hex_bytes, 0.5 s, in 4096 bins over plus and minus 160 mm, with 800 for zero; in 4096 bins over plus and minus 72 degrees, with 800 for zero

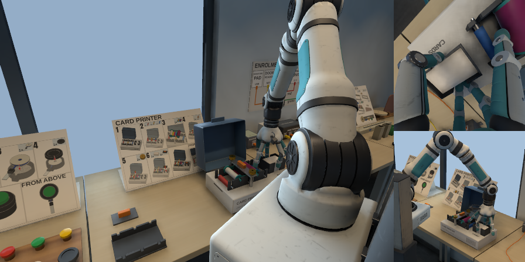R 311 467 839, 1 100 -9, -45 9 89, 39, tips 0 -59 147, 98 -32 141, 7 9 147, -7 9 148, -95 -31 143. Base. Camera 567, 0 37 93, 100 -1 0

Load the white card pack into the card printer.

7FA7FF800800800800BAA8007E48018107F47EB8188368007E081B7F97D97F37E6800800800
